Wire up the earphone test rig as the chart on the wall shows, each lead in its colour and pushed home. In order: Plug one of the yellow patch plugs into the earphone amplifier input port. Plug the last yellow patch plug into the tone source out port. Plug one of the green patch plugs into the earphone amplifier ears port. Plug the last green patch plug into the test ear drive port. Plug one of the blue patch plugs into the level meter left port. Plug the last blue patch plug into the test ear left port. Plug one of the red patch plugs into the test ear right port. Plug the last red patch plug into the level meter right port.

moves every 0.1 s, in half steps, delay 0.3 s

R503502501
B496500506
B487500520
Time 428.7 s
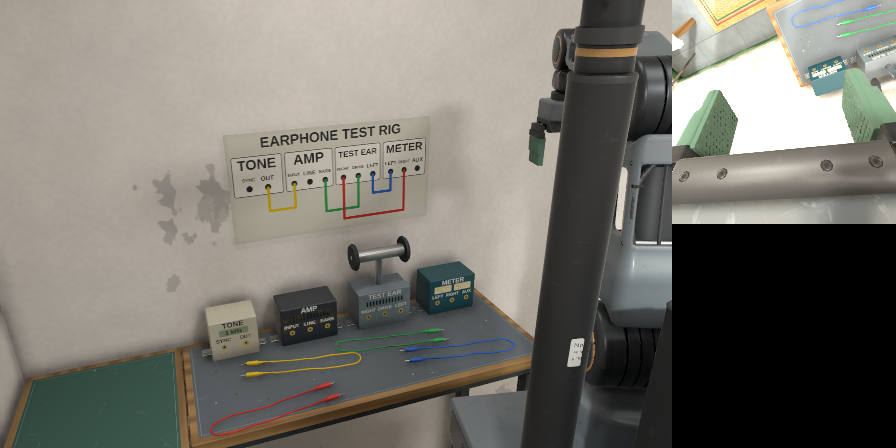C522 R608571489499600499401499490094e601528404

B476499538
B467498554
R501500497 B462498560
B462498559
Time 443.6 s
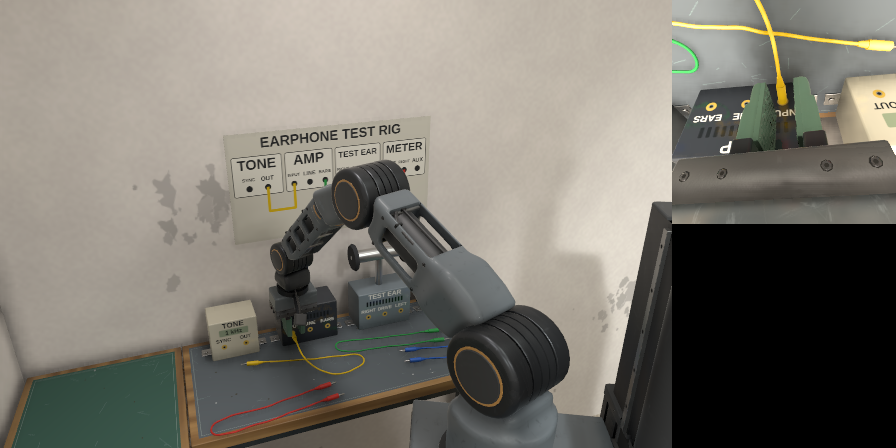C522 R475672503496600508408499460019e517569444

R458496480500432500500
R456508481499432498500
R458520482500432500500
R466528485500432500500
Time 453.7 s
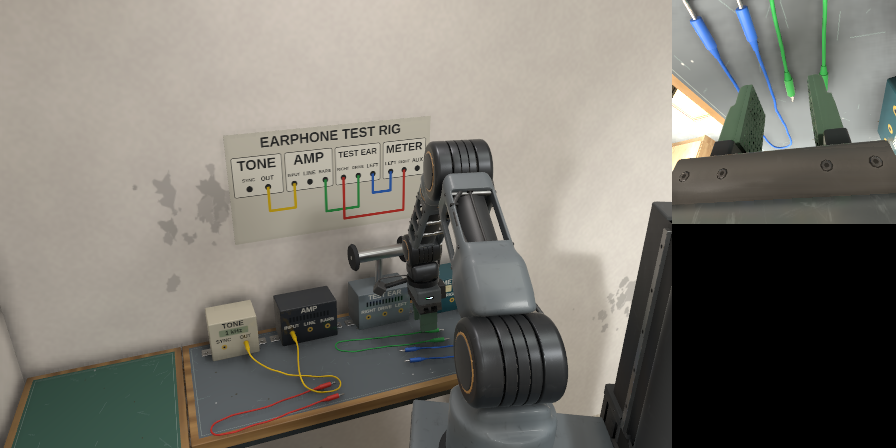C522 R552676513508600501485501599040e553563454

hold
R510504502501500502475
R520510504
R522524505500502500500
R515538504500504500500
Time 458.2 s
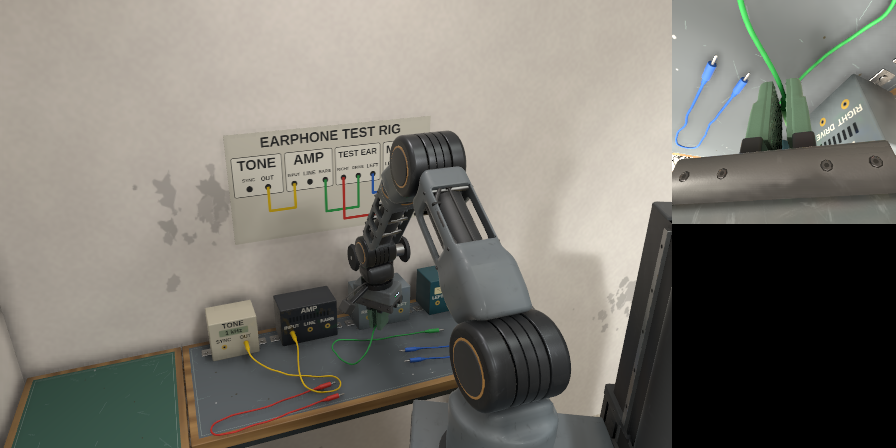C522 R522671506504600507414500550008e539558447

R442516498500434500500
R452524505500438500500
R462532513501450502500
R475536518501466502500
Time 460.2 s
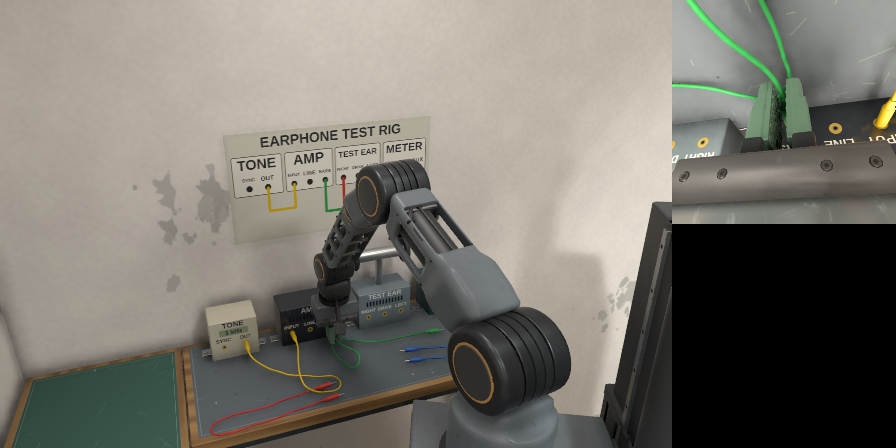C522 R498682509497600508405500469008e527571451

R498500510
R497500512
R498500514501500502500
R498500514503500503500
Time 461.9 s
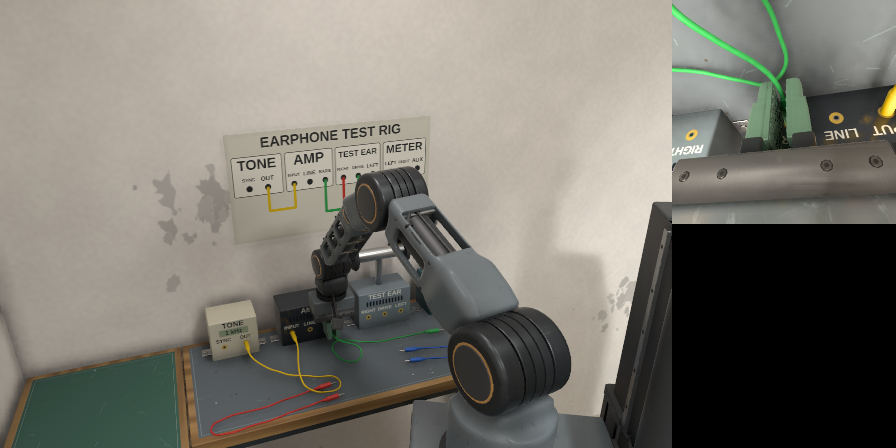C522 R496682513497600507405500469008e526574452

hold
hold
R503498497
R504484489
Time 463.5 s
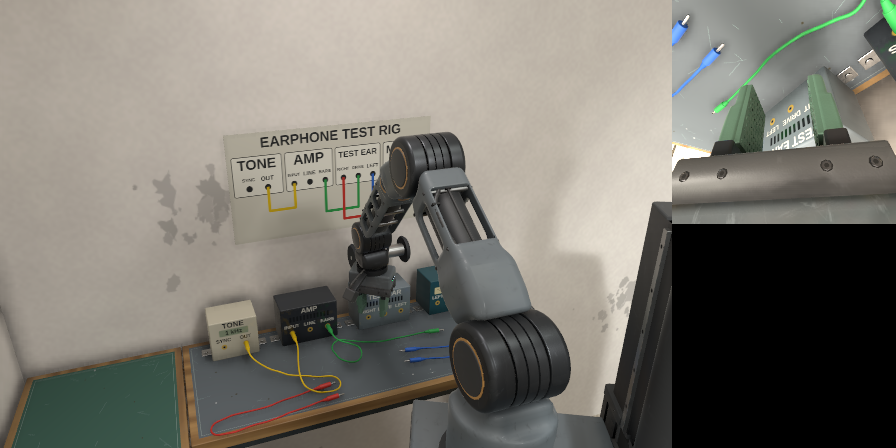C522 R524666514502600507409499541040e540559448

R565506516502544499500
R567514517500550500500
R570524518500560500500
R559538517500560500500
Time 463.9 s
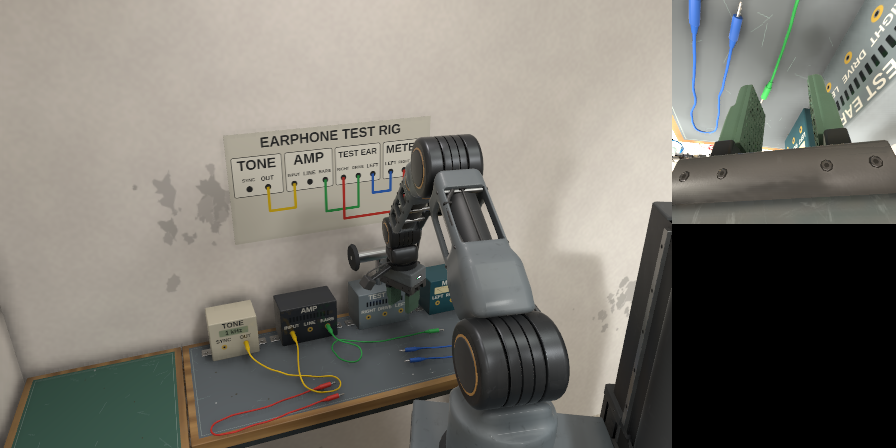C522 R539666518505600506430499572040e548560451

R540546510500550500500
R520548506500530500500
R508544503500514500500
R503528501
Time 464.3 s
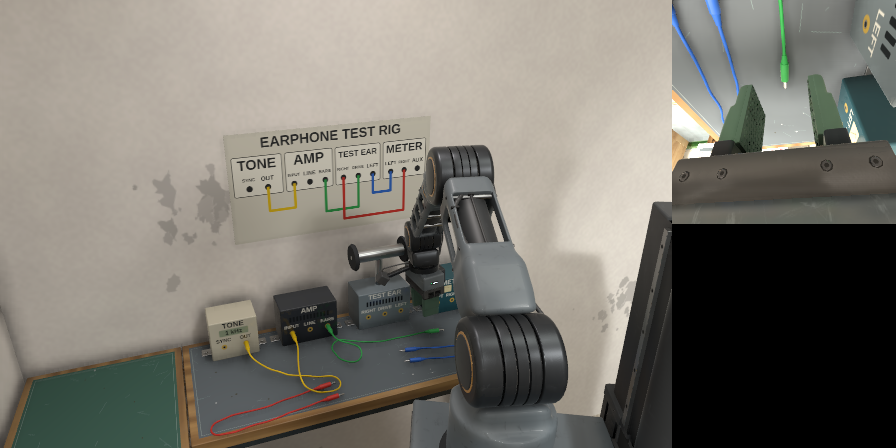C522 R553671522507600503466500594040e554566455

hold
hold
R500510500502502499479
R500522500501504497500
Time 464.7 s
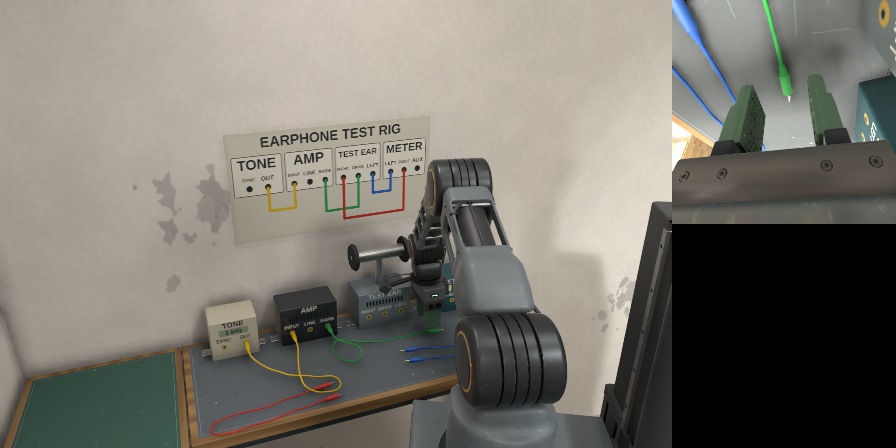C522 R555680523507600501480500598040e555572459

R500534500499506498500
R501538502
R500534500500502500500
R502524499
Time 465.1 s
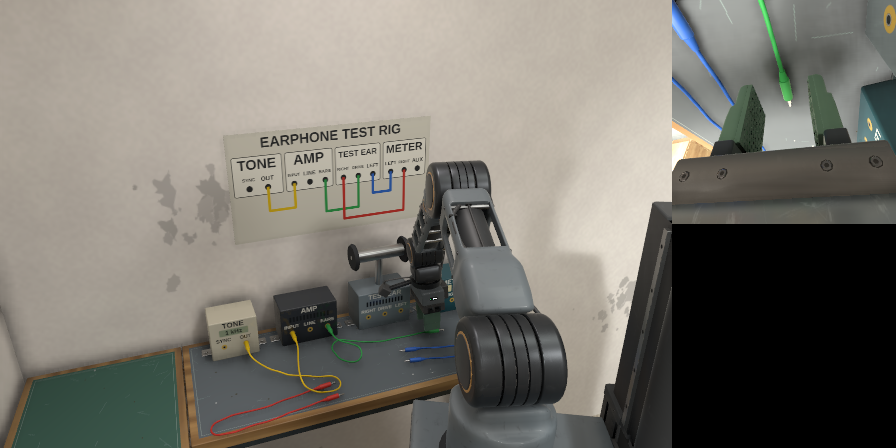C522 R555683523509600502482500598040e555573459

R502512499
hold
hold
R502502499500500500481
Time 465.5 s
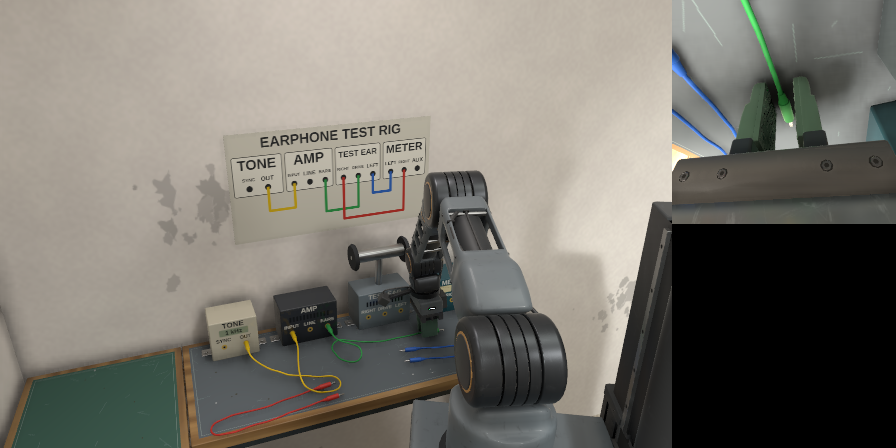C522 R555689523509600501484500599019e554578461

hold
hold
hold
hold
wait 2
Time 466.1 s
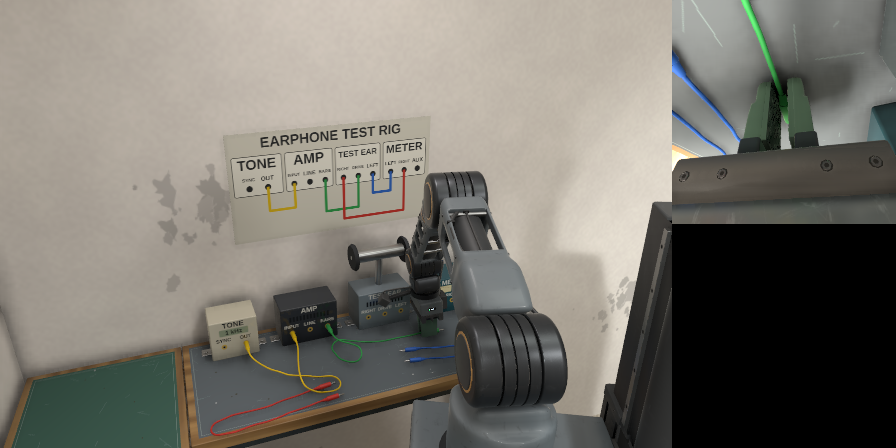C522 R555689523509600501484500599009e554579461

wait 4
R500504500
hold
hold
R500486500
R500466500501496502500
R499450498500482500500
R498446496500468500500
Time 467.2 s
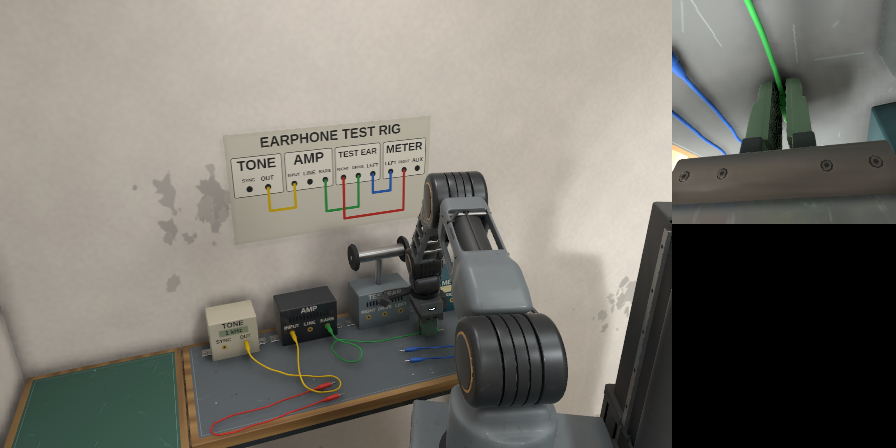C522 R555689523509600501484500599008e554579461

R494450496500452500500
R489458494500440500500
R483466492500434500500
R480474490499432498500
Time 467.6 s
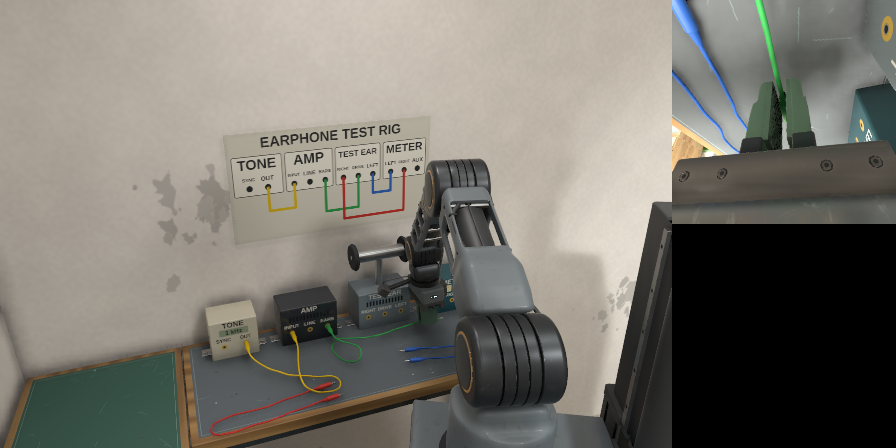C522 R555681523509600502475500597008e554571458

R476482487499432498500
R471488485500434500500
R469496486500440500500
R469502486498442501500
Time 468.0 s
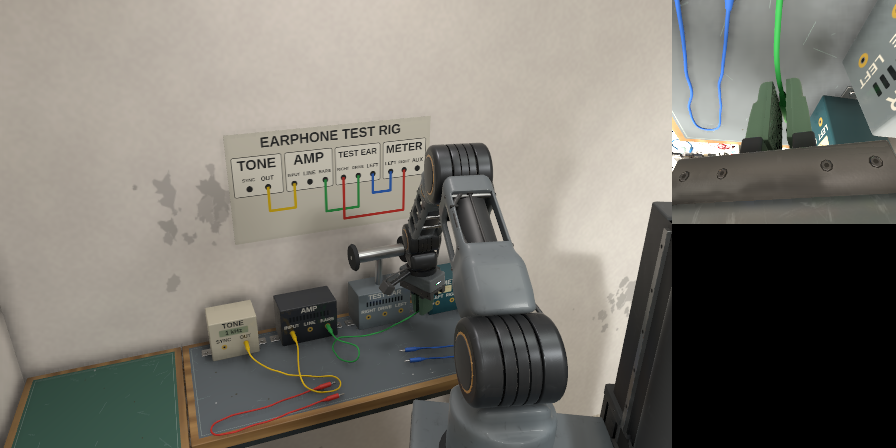C522 R551671521506600507430500572008e553564454

R465508487500440500500
R464514488500436500500
R467520495500434500500
R472526502500438500500
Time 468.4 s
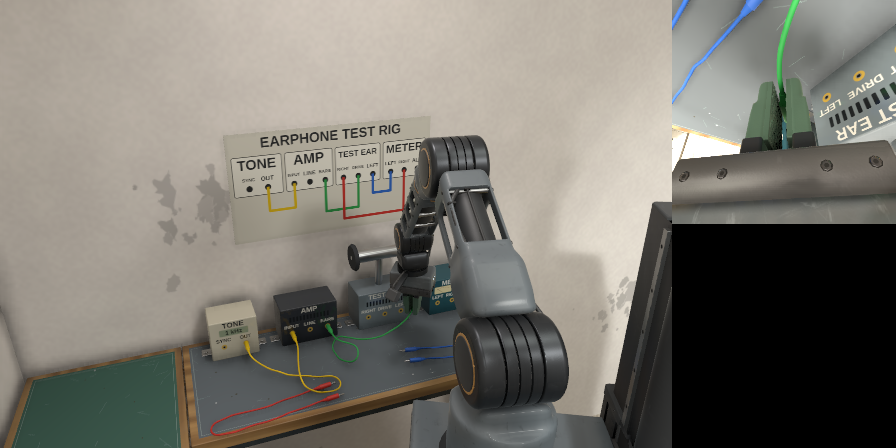C522 R545669519504600509407500537008e550561452

R478532510500452500500
R483538517500466500500
R489538518500480500500
R495532518
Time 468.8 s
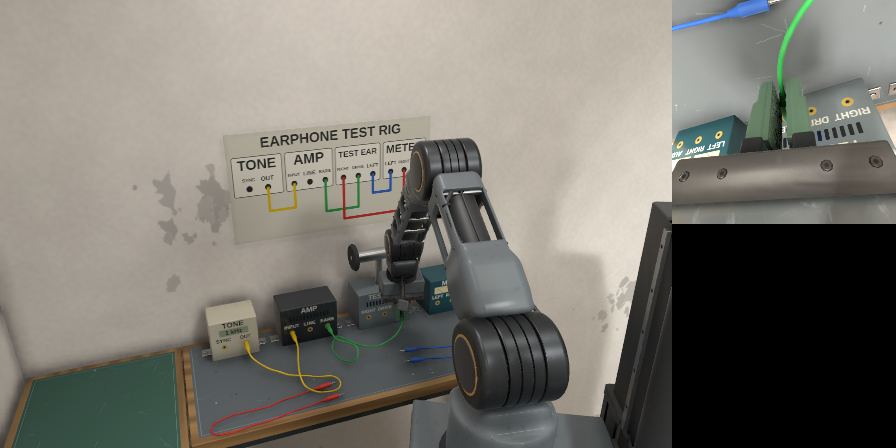C522 R536673517499600509401500484008e547563453

R498520510
hold
hold
hold
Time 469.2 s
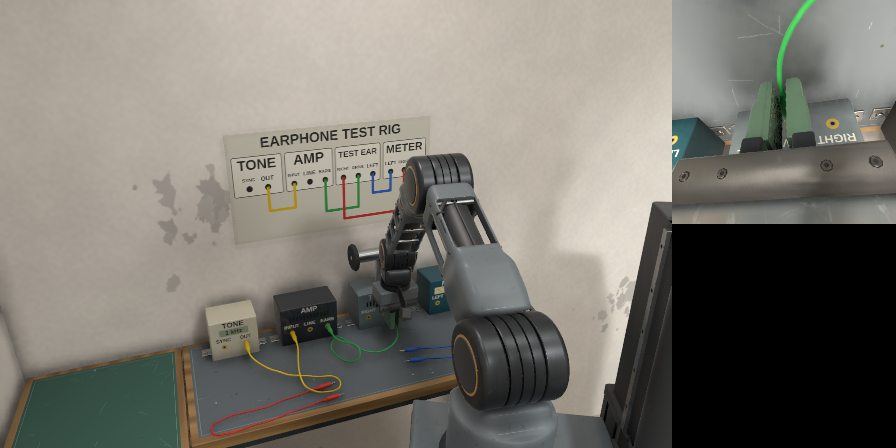C522 R533681521497600509405500468008e546570457

R503502501
R500500504
R500500509501500502500
R499500512
R500500509
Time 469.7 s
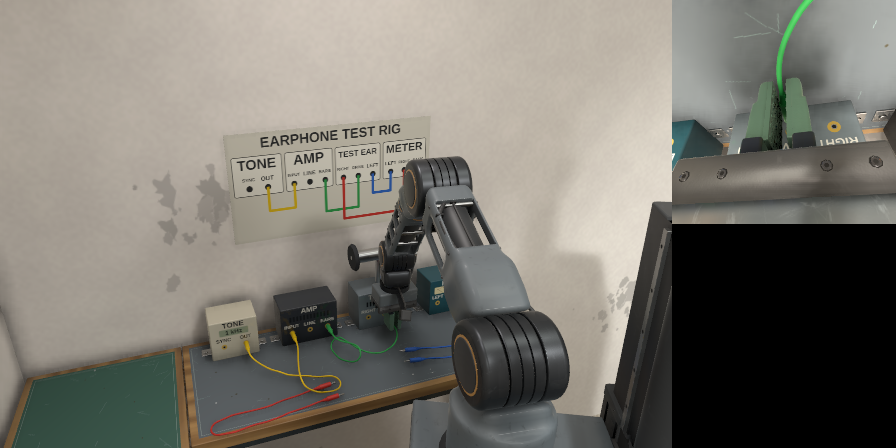C522 R533682521497600509405500468008e546571457

R498500510
R499500512
R497500512
R496500515
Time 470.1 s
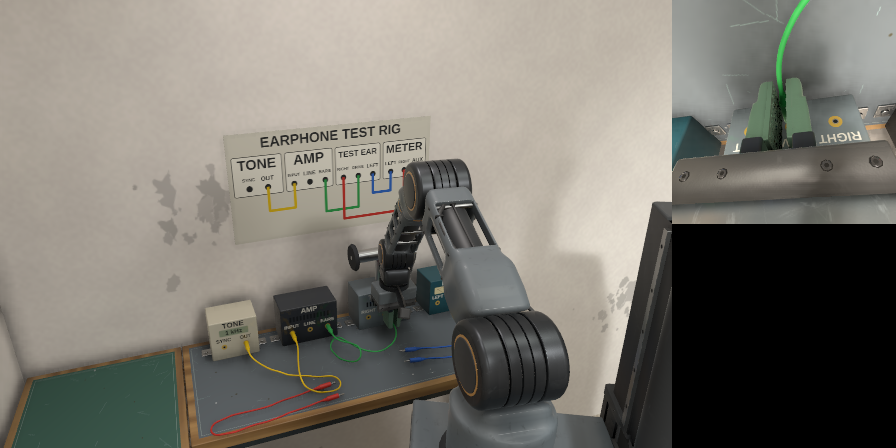C522 R533682524496600509405499468008e546572458

R496500515503500503500
R495500518505500502500
R495500522507500501500
R493498523
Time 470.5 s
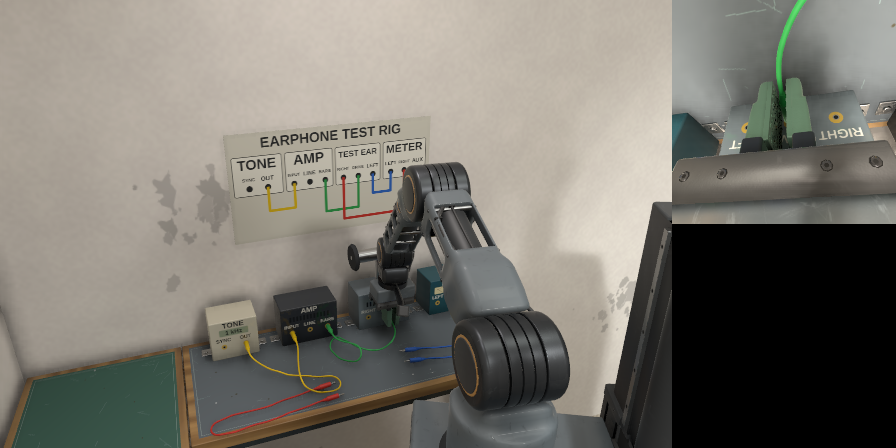C522 R532682525497600508405499468008e545574459

R495498518505500502500
hold
R501502502500500500500
hold
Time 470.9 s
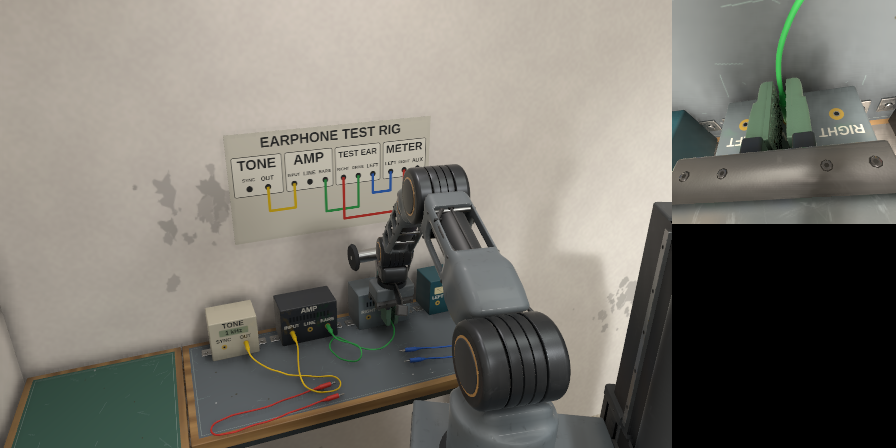C522 R532682526496600509405499468008e545575459

hold
hold
hold
hold
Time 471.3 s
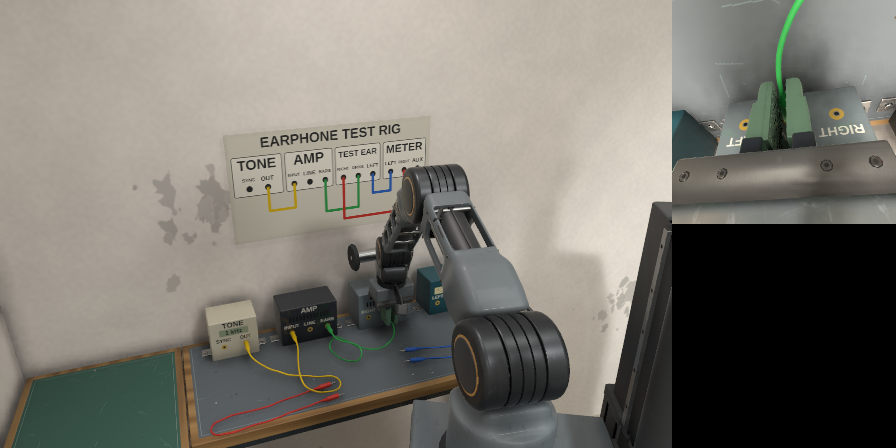C522 R532682526497600508405500469008e545575459

R500500500503500501500
R502500499501500502511
hold
hold
hold
